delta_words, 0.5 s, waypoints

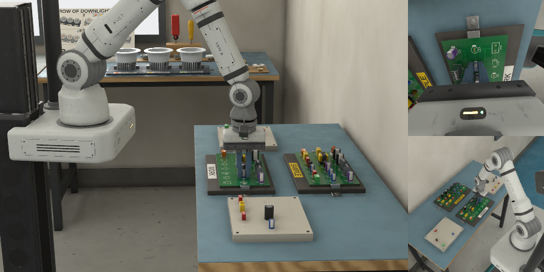R 104 644 1749, 0 100 0, -100 0 -2, 11. Base. Camera 680, 0 29 96, 100 1 0

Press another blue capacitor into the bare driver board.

R up 8 tipaway 0 open 15 B500500500
